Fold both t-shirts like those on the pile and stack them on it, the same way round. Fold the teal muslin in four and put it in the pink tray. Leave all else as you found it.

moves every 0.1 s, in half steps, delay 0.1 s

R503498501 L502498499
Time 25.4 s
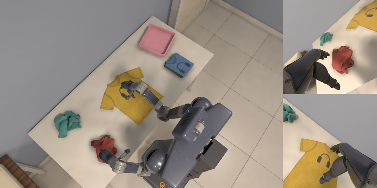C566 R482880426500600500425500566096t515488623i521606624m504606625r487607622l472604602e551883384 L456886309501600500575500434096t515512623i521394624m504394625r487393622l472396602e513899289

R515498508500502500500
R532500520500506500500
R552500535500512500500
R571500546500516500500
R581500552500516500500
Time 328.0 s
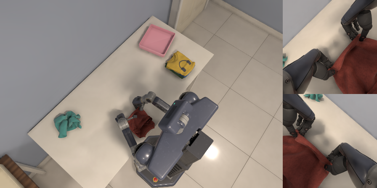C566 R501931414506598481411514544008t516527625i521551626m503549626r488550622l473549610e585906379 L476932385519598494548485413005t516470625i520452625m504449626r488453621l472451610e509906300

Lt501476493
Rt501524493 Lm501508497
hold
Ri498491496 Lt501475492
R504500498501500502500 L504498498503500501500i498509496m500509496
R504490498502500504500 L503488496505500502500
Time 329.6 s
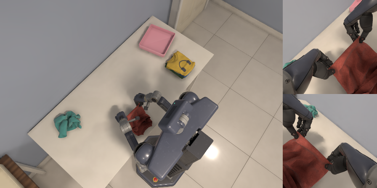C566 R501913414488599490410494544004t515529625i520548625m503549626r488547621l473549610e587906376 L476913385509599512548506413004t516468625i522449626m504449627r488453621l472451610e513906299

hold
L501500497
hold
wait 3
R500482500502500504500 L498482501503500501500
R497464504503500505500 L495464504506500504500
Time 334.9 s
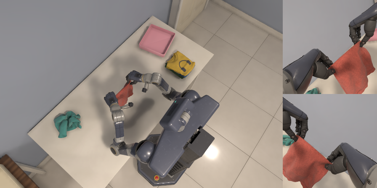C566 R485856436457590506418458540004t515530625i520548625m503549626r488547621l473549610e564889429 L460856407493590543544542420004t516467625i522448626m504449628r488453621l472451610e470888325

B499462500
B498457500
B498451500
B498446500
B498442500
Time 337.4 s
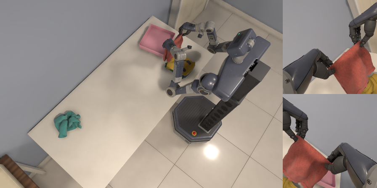C566 R587856545456590506419458540004t515530625i520548625m503549626r488547621l473549610e665889538 L562856516493590543544542420004t516467625i522448626m504449628r488453621l472451610e570888434

B500494500
hold
hold
hold
hold
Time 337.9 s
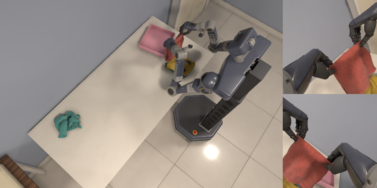C566 R588856546457590506418458540004t515530625i520548625m503549626r488547621l473549610e667889540 L562856517493590543544542420004t516467625i522448626m504449628r488453621l472451610e573888436

hold
hold
hold
hold
hold
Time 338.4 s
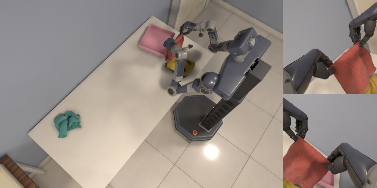C566 R588855547456590506419458540004t515530625i520548625m503549626r488547621l473549610e667889540 L563856517493590543544542420004t516467625i522448626m504449628r488453621l472451610e573888436

hold
hold
hold
hold
hold
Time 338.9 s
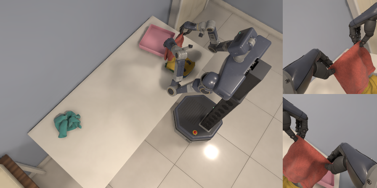C566 R588855546456590506419458540004t515530625i520548625m503549626r488547621l473549610e667889540 L563856517493590543544542420004t516467625i522448626m504449628r488453621l472451610e573888436

hold
hold
hold
hold
hold
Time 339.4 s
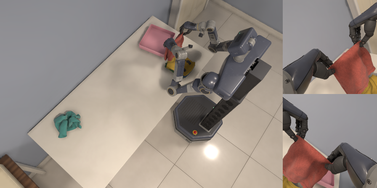C566 R588855546456590506419458540004t515530625i520548625m503549626r488547621l473549610e667889540 L563856517493590543544542420004t516467625i522448626m504449628r488453621l472451610e573888436

R497504504504498505500 L498504501504498505500
R493510508507498510500 L495510504509498509500
R489516510511496514500 L495514507511496514500
R488520512515496517500 L495518507516494519500
R488524512514496520500 L495524507517496521500
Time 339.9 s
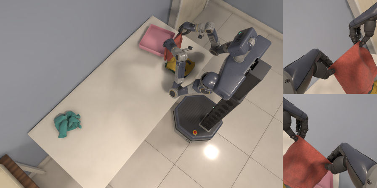C566 R586858549449586511421449535004t515530625i520549625m503549626r488547621l473549610e671894536 L561858519484586549542550424004t516467625i522448626m504449628r488453621l472451610e577892433

R489526510515496522500 L495526507516496519500
R493530508516496519500 L495528504515496517500
R496532506513496518500 L496532502515496517500
R497534504510498515500 L498534501511498514500
R496536502508500512500 L499536503508498512500
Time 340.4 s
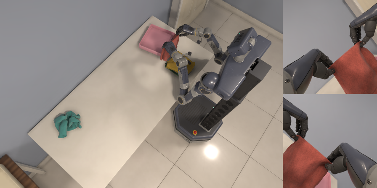C566 R582866552435574519430432524004t515530625i520549625m503549626r488547621l473549610e681903519 L559866521469574559534567434004t516467625i522448626m504449628r488453621l472451610e594902424

R498538501507502510500 L496538502507498510500
R500538500507502510500 L498540501509500509500
R503536496506500508500 L503536496508500507500
R508534494505500506500 L507534492505500506500
R516530488 L516528488
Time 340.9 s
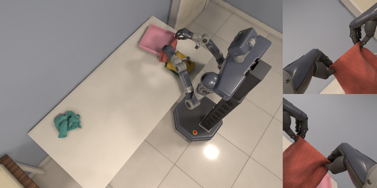C566 R582876552429566524437425520004t515531625i520549625m503549626r488547621l473549610e688906504 L558876522462567564529574439004t516467625i522448626m504449628r488453621l472451610e611906417

R523524482 L523522482
R528514480 L527516478
R531510476 L529510477
R531508476 L531508476
R531506476 L531506476
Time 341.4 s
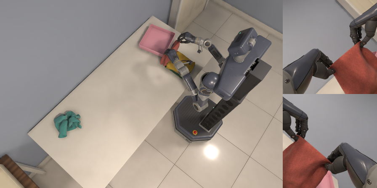C566 R589882547429566525437425519004t515531625i520549625m503549626r488547621l473549610e692906489 L565881517462566564528575439004t516467625i522448626m504449628r488453621l472451610e626906412

R531506476 L531506476
R531508476499498498500 L531508476499500498500
R529510477498498496500 L529510477496500497500
R530512479498500496500 L530512479496500497500
R530512479496500497500e508482452 L529512477498500496500e546482485
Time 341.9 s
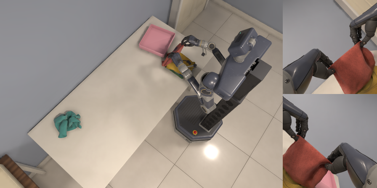C566 R597884541430567524436426520004t515531625i520549625m503549626r488547621l473549610e696903475 L573884510463568563529573438004t516467625i522448626m504449628r488453621l472451610e640903407

R529514477496500497500e506480453 L529514477497500495500e545480483
R527514478498500496500e511480459 L527516478e539480479
R525516479497500495500e521482470 L526516481496500497500e533478477
R522514485e523486482 L522512485e524482482
R515510490e517490489 L513510489499500498500e516488488
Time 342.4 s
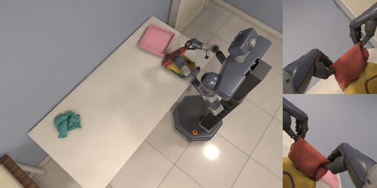C566 R604888535432570522434429522004t515531625i520549625m503549626r488547621l473549610e699898464 L580888505465571561531571436004t516467625i522448626m504449628r488453621l472451610e651897401

R506504495499500498500e509496496 L506506495499502498500e508494494
R502500499 Le502498499
hold
hold
hold
R508504494 L508504494499500498500
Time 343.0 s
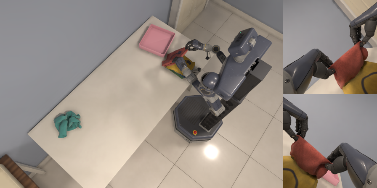C566 R605889534433571522433429522004t515531625i520549625m503549626r488547621l473549610e702896462 L581890504466571561531570436004t516467625i522448626m504449628r488453621l472451610e653896400

R513510489497500499500 L513510489
R519514484496500497500e520486486 L520514486498500496500
R523518482497500495500e531484487 L523518484497500495500
R524522482497498495500 L524520482496498495500
R525522483496498495500 L524520482496500495500
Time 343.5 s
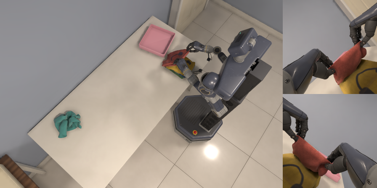C566 R609893531434573521431431524004t515531625i520549625m503549626r488547621l473549610e706893459 L585893501468573560534568435004t516467625i522448626m504449628r488453621l472451610e657892396

R523522482496500495500 L523522482
R523522482497500495500 L523522482497500495500
R523522482497500495500 L523522482496500495500
R523522482496500495500 L523522482496500495500
R523524484496500495500 L523524482495500494500
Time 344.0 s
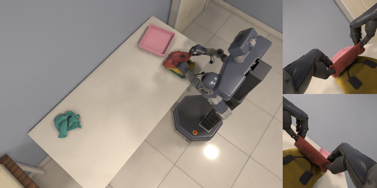C566 R615899527438576518428435525004t515531625i520549625m503549626r488547621l473549610e712887453 L591899496471577557536564433004t516467625i522448626m504449628r488453621l472451610e662886388

R521524483495500494500e527478491 L521524483495500494500
R521524483495500494500e536480500 L522524485495500494500
R522524485495500494500e530480497 L522524485495500494500
R522526485495500494500 L522526485495500494500
R522526485496500491500 L521526483495500494500
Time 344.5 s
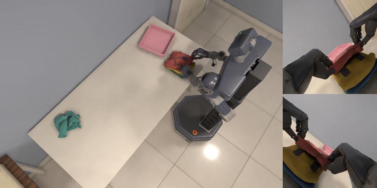C566 R621906522442580514425440529004t515530625i520549625m503549626r488547621l473549610e719881450 L597906491475581554540559430004t516467625i522448626m504449628r488453621l472451610e665880383

R519526484496500491500 L519526484494500492500
R519524484495500494500 L517524485494500492500
R514520489496500495500 L514520489
R510512493 L512514492498500496500
R505506497499500498500
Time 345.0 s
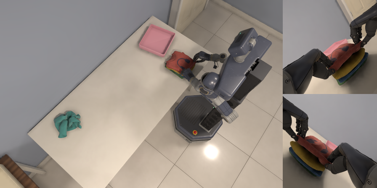C566 R626913518447584510421446531004t515530625i520549625m503549626r488547621l473549610e722876448 L603913487480584550543553427004t516467625i522448626m504449628r488453621l472451610e666875379

hold
L500500500
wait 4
L498500501
hold
hold
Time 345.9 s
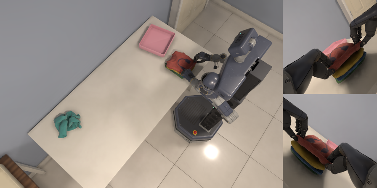C566 R627913517447584510421447531004t515530625i520549625m503549626r488547621l473549610e723875447 L603914487481585549544552427004t516467625i522448626m504449628r488453621l472451610e666875379

hold
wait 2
R501506497496500497500 L502506499498500496500
R503510496495500494500 L504510498495500494500
R502508499 L504508498
hold
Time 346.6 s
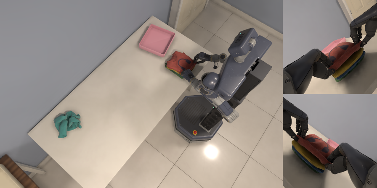C566 R627915517450586508420450533004t515530625i520549625m503549626r488547621l473549610e722875447 L604915487483586548545550426004t516467625i522448626m504449628r488453621l472451610e667875380

hold
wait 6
R502500499499500498500t502520494i500492497m501495497r499502500l499501500 Lt501480494i498511496m501507496r500498501l500498500
R502498499t501511497i501503500m501505499r499508501l498507501 L502498499499500498500t500490497i499501499m500497498r499491501l499493501
R502498499t500500499i501514502m500514500r499520502l498520501 Lt499502499i500489500m500487500r500484501l499484500
R502498499499500498500t500496499i500514500m501516499r500515501l499517500 L502498499499500498500t499506499i500489499m500486499r500483500l500483500
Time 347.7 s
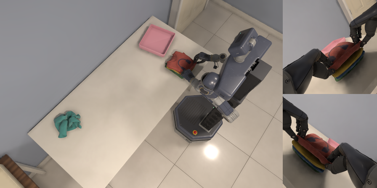C566 R628915517450586508419451533005t515530625i521550625m503550626r487550622l472551610e722876447 L604915486484587547545549426004t516467625i521448626m504448627r487450622l472448610e668874380

R502498499t500494500i500517500m501515500r501508499l502511499 L501498497t499508499i500485498m500487498l501488499
R501498497497500499500i500513498m501507500r501505499l502504499 L501498497499500498500i500490499m500493499r500494499l501493499
R502498499t500499500i500506499l501502499 L502498499t500502500i500495500m500498499
R502498499499500498500i500500499 L502496499499500498500r500499500
R502498499i500498500 Li500501500m500501500
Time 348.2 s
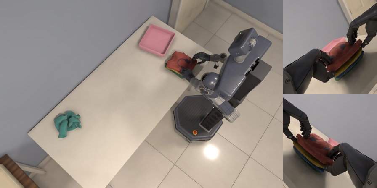C566 R628914516451587507419452533028t515526625i521569626m504568625r488567622l472569609e721875447 L605915486485587547546548425027t515474624i521432625m504432625r487433621l472430609e669874381

R502498499499500498500 L502498499499500498500
R500498500
hold
hold
hold
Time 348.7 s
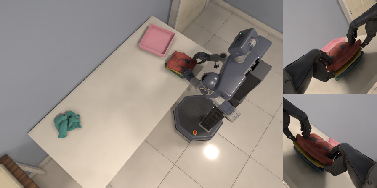C566 R628914516452588506418453534027t515526624i521567626m504568625r488568622l472570609e721875446 L605914486486588546547547425026t515474624i521432625m504433625r487432622l472430609e669873381

hold
R509492496496500497500 L505492493496500497500
R517486489495500494500 L512486488495500494500
R512488492 L511488490
R504496498
R500500500
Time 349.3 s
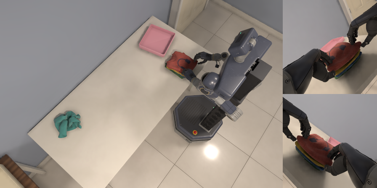C566 R631912515455589504417456535027t515526624i521567626m504568625r488568622l472570609e721873445 L607912484488589544548544424026t515474624i521432625m504433625r487432622l472430609e672870382

hold
hold
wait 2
R500494500 L500494500
R500482500e496482497 L500482500e500482500
R500466500e496464497 L500466500e500464500
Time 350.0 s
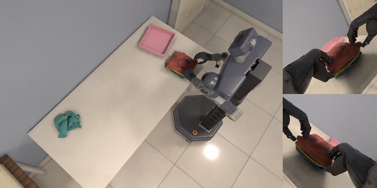C566 R631912515455589504417456535027t515526624i521567626m504568625r488568622l472570609e721873445 L607912484488589544548544424026t515474624i521432625m504433625r487432622l472430609e672870382

R498454501e497456499 L500454500e501456502
R500448500e499458498 L500450500e504454503
R500452500e500458500 L500452500e504458503
R500458500e500460500 L500458500e501460502
R498462501e500462500 L500462500e500462500
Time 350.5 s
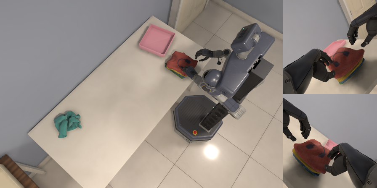C566 R631899515455589504417456535027t515526624i521567626m504568625r488568622l472570609e721862444 L607899484488589544548544424026t515474624i521432625m504433625r487432622l472430609e673858382

R498462501e500462500 L500462500e497462499
R500466500e500460500 L500464500e496462497
R500474500e501460502 L498474501e494466496
R500488500 L498488501e494482496
L500498500e497496499
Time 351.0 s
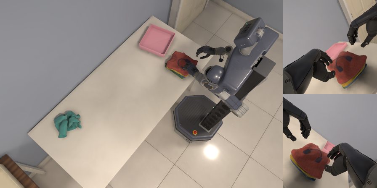C566 R631890515455589504417456535027t515526624i521567626m504568625r488568622l472570609e721851444 L607890484488589544548544424026t515474624i521432625m504433625r487432622l472430609e673848382

hold
hold
hold
hold
Le493504495
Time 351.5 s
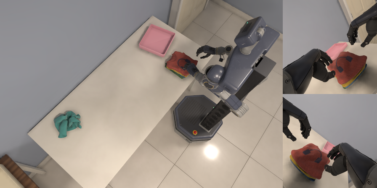C566 R631890515455589504417456535027t515526624i521567626m504568625r488568622l472570609e721850444 L607890484488589544548544424026t515474624i521432625m504433625r487432622l472430609e672847382

Le487506486
Le485506487
Re514500511
Re527502520
Re532502525
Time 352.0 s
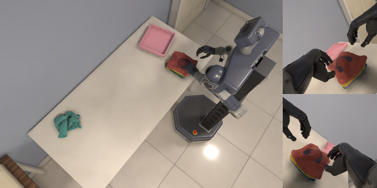C566 R631890515455589504417456535027t515526624i521567626m504568625r488568622l472570609e722850445 L607890484488589544548544424026t515474624i521432625m504433625r487432622l472430609e670848379

R495498507499500498500 L493498503497500499500
R485494519498502492500 L477494511492500497500
R472488534497504484500 L456488519486498494500
R459484549494504478500 L439484525480498490500e476584607
R454482560492506475500 L429482528476498487500e426610609
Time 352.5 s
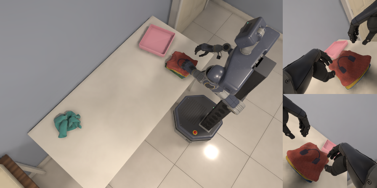C566 R627888520462592503414464537026t515526624i521567626m504568625r488568622l472570609e718859450 L600888486491593537550536421026t515474624i521432625m504433625r487432622l472430609e671855389

R454482562491508473500 L427480529476496487500e387610606
R460484555494508474500 L435484522477496489500e367592582
R471486541495506480500 L452490515482498491500e364564541
R484490523497502488500 L472494507488500494500
R495494507 L491494500
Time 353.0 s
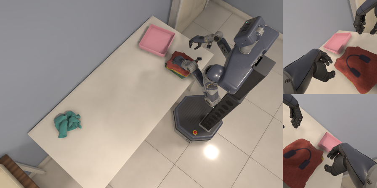C566 R617884534483599498411486544026t515526624i521567626m504568625r488568622l472570609e697882481 L584884493499599517555515418026t515474624i521432625m504433625r487432622l472430609e642880413

L501496497500500500500
hold
hold
B500501500
B500504500
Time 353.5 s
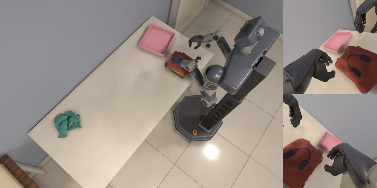C566 R617884535484599498411486543026t515526624i521567626m504568625r488568622l472570609e695883485 L583884492500599516555514418026t515474624i521432625m504433625r487432622l472430609e636882413

B501509500
B501514500
B502519500
B502524499
B502529499
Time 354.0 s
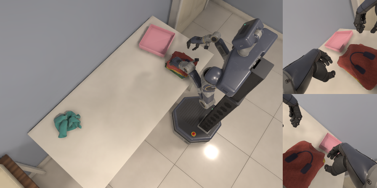C566 R612884530484599498411486543026t515526624i521567626m504568625r488568622l472570609e691883481 L578884488499599516555514417026t515474624i521432625m504433625r487432622l472430609e631882409

B502533500
B503537500
B503541499
B504545499
B504549499
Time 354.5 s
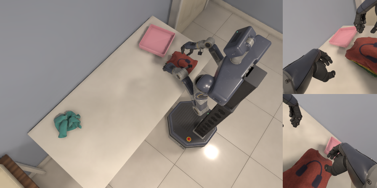C566 R598884516484599498411486544026t515526624i521567626m504568625r488568622l472570609e678883467 L564884474500599516555514417026t515474624i521432625m504433625r487432622l472430609e618882396

B504553499
B504556499
B505559499
B505562499
B505564499
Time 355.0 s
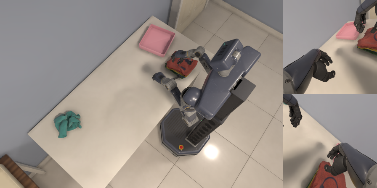C566 R576884494484599498411486544026t515526624i521567626m504568625r488568622l472570609e656883446 L542884452500599516554514417026t515474624i521432625m504433625r487432622l472430609e596882375

B505566499
B505568499
B505570499
B505571499
B506572499
